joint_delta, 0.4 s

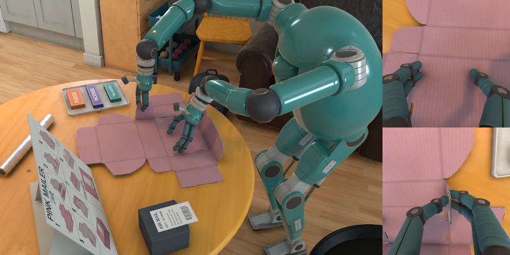R joints 118 41 -105 62 -69 63 -49, 652 -121 58, 10 6 -99, 0 -100 -6, 0, tips 0 -3 143, 12 12 146, -12 12 145. L joints 104 40 -90 102 -133 76 6, 572 45 22, 55 6 -83, 3 -100 -6, 93, tips 0 55 145, 12 -54 146, -12 -55 146. Torso joints 403. Base. Camera 892 1186 970, -25 -76 -60, -96 29 4

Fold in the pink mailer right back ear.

R542561466657450441605500t500508496i500490496m500493497 L490492492484501492496509t500507499i500500500m500497500 T499 B500500500
